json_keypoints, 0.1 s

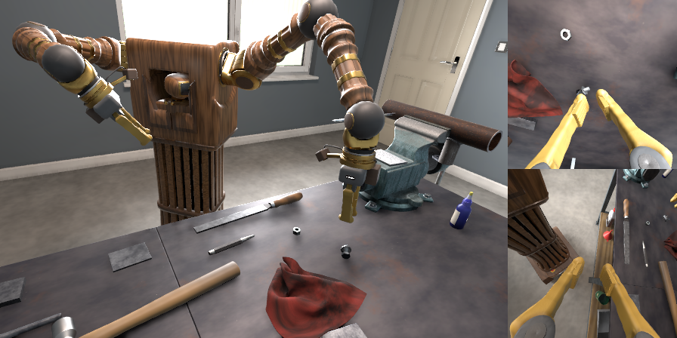R 434 97 195, -41 48 -78, 76 65 0, 28. L 430 601 92, 3 6 -100, -96 27 -1, 15. Camera 1008 523 457, -87 -22 -45, -27 96 6
{"right": {"points": [482.9, 39.2, 288.8, 415.9, 81.2, 195.5, 452.6, 112.3, 195.5]}, "left": {"points": [426.4, 593.9, 211.4, 413.0, 605.6, 91.5, 446.7, 596.2, 91.9]}}

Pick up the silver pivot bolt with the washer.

{"right": {"points": [482.9, 39.3, 288.8, 415.8, 81.3, 195.4, 452.5, 112.4, 195.4]}, "left": {"points": [400.3, 590.1, 198.9, 409.5, 620.2, 81.8, 432.4, 593.7, 82.0]}}
